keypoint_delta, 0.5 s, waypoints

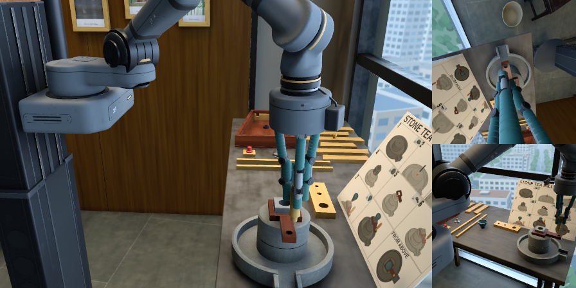R 147 345 609, 5 100 2, -91 5 -41, 20. Base. Camera 545, 0 37 93, 100 0 0

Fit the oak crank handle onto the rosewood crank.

R492508493493500496504499501
